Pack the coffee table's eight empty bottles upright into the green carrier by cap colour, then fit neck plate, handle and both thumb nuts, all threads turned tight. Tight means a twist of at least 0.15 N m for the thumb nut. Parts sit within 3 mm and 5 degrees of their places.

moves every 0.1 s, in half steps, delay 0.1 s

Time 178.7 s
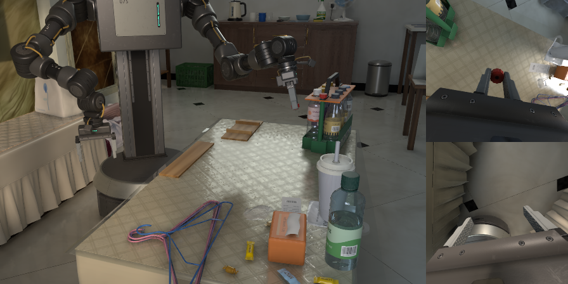C520 R390640592500600500404500471110e335550604 L573592591521595476478481404026e520568664

L594462548489462506500
L591464551491464508500
L588464554491464508500
L584464559491464508500
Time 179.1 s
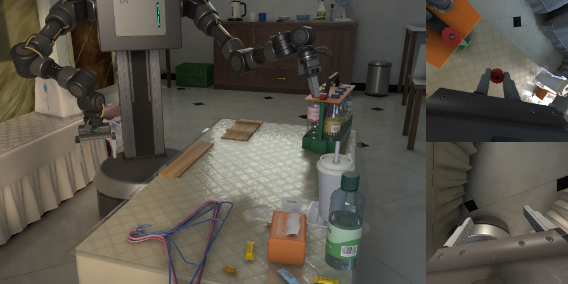C520 R390640592500600500404500471110e335550604 L595583603522594475509472404026e532561667

L582466562491464508500
L579468567492464509500
L575470572494464510500
L574470576494464510500
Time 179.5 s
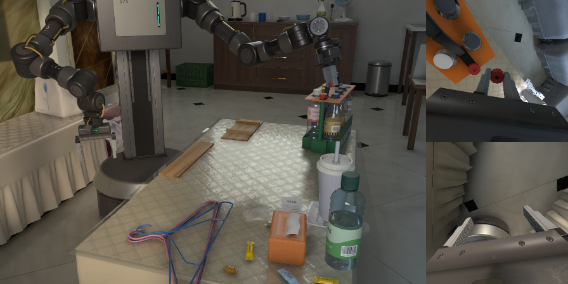C520 R390640592500600500404500471110e335550604 L612577617522594475536468412026e542554671

L570472581495464512500
L566474585497464513500
L559476590497464513500
L557480596497464513500
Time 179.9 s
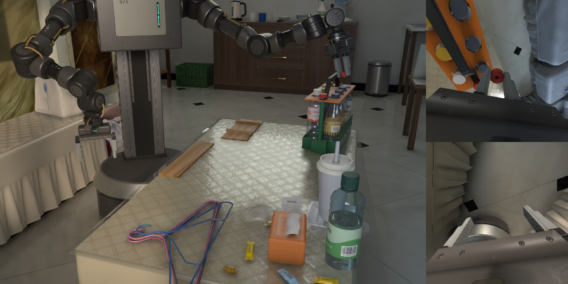C520 R390640592500600500404500471110e335550604 L626571635520595477561470426026e551546678

L550484598498464514500
L545490604500464516500
L536494607502466515500
L531500610505466515500
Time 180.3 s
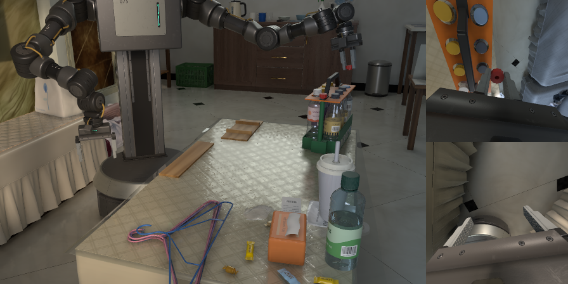C520 R390640592500600500404500471110e335550604 L636569657514597481581478445026e560539688

L524510612508466515500
L514520611510468516500
L507534607512468516500
L502552595514470515500
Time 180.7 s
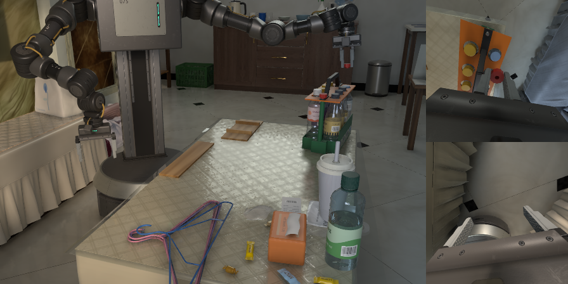C520 R390640592500600500404500471110e335550604 L640572678507599489592489463026e564537696

L496562577515474513500
L494560546513482509500
L496546520509488505500
L498524506
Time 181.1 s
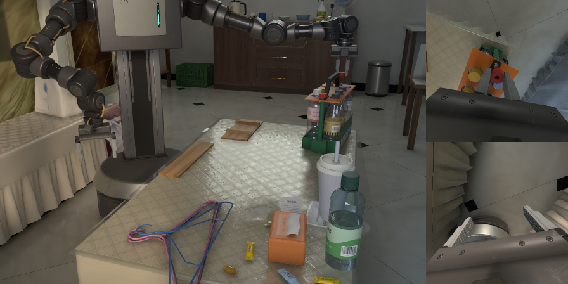C520 R390640592500600500404500471110e335550604 L640585692500600500598500480026e566537702

R500500500
hold
hold
L499504501
L497508503501500499500
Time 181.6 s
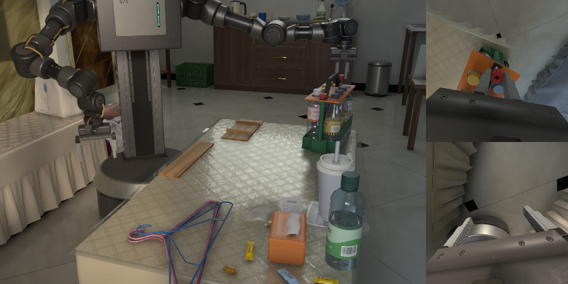C520 R390640592500600500404500471110e335550604 L639586692500600500598500480026e566537702

L497512503
L499512501
L500510500
hold
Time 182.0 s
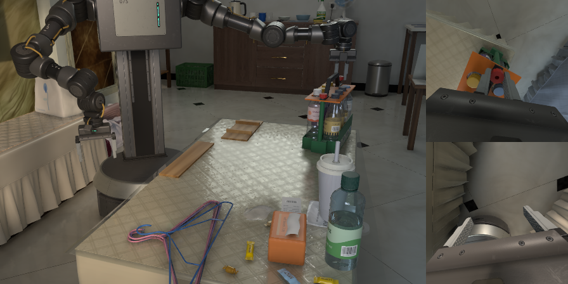C520 R390640592500600500404500471110e335550604 L639589692500600500598500480026e565539702

hold
hold
hold
L500500500500464500500
L500500500500426500500e505478488
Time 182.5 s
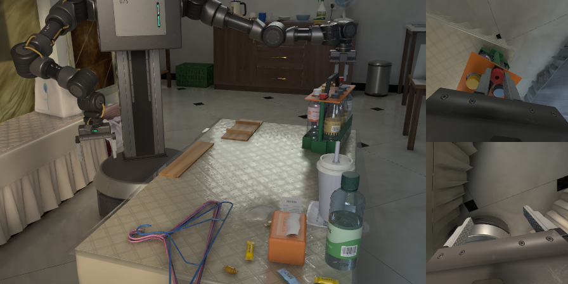C520 R390640592500600500404500471110e335550604 L639589692500600500599500483026e565538702

L500498500500410500500
L500498500500410500500
L500498500500410500500
L500500500500418500500
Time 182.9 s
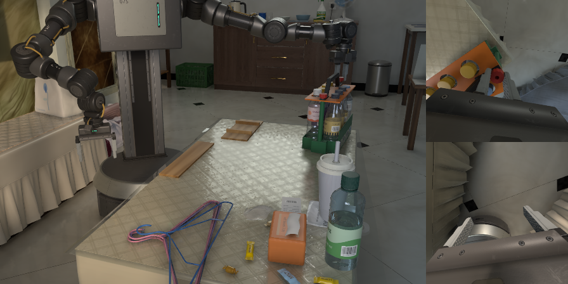C520 R390640592500600500404500471110e335550604 L639589692500600500588500547026e567531699

L500504500500448500500
L500508500
hold
L500502497500508500500
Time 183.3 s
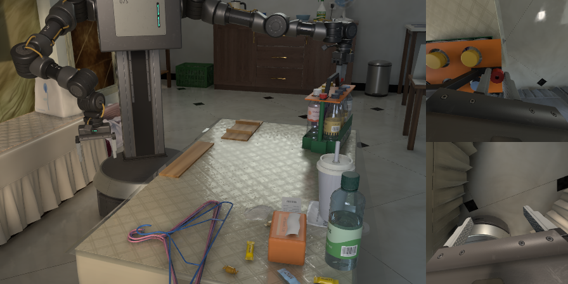C520 R390640592500600500404500471110e335550604 L639590693500600500570500572026e567529698

L500500497500546500500e496520504
L501500499500588500500
L500500500500608500500
L499500499500612500500
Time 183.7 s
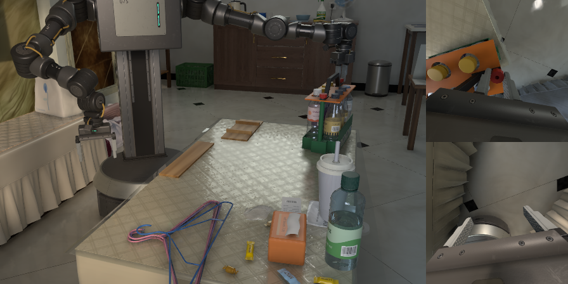C520 R390640592500600500404500471110e335550604 L639590692500600501593500537026e566534700

L499500499500610500500
L499500499500612500500
L499500499500610500500
L499500499500608500500
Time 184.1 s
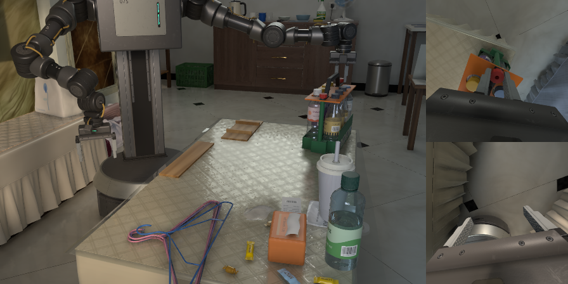C520 R390640592500600500404500471110e335550604 L639590692500600501590500457026e564542704

L499500499499610501500
L499500499500602503500
L500500500500564500500
L499498499500524500500
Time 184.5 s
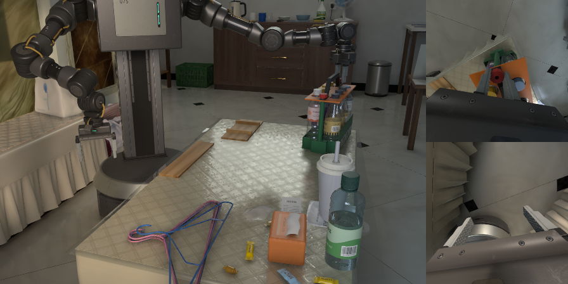C520 R390640592500600500404500471110e335550604 L639590692500600500536500407026e564545706

hold
hold
L499498499500498500513
hold
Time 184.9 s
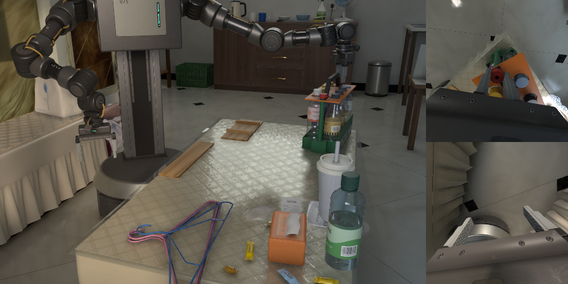C520 R390640592500600500404500471110e335550604 L639590692500600500531500405026e564545706

hold
hold
L501502501500496500500
L503502500500484500500
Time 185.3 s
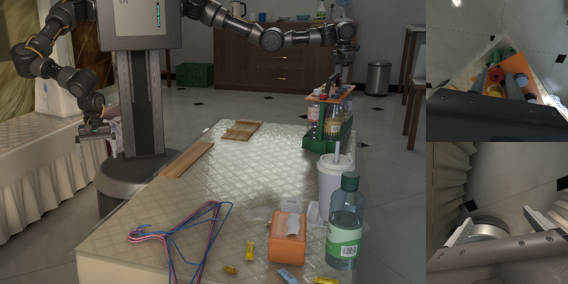C520 R390640592500600500404500471110e335550604 L639590692500600500532500405039e563545706

L503502497500466500500
L501502499500434500500
L500500500500406500500
L500500500500392500500
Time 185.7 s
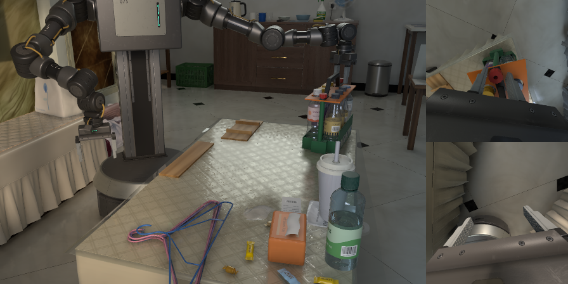C520 R390640592500600500404500471110e335550604 L640591692500600500564500423039e564543705

L500498500500392500500e506476487
L500498500501392499500
L500498500501392499500
L500500500500392500500
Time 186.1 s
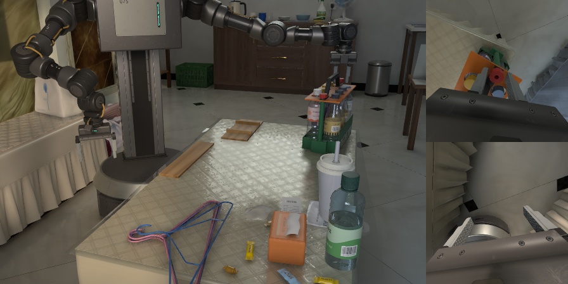C520 R390640592500600500404500471110e335550604 L640591692500600501600500493039e565538702

L500500500500392500500
L500500500500392500500
L500498500501392499500e505470491
L500498500501392499500
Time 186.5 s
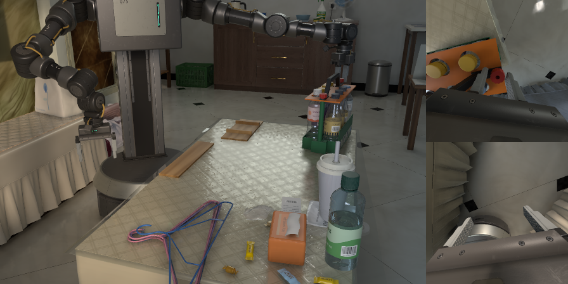C520 R390640592500600500404500471110e335550604 L640591692500600500575500566039e567529699

L500500500500390500500e500498500
L500500500500392500500
L500500500500400500500
L500498500500436500500
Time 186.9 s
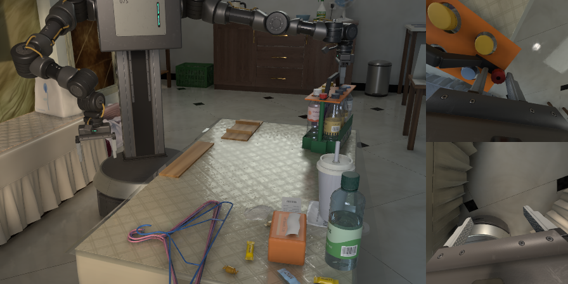C520 R390640592500600500404500471110e335550604 L640591692500600500496500600039e568525698

L500498500500476500500
hold
hold
L500500500500500500482
hold
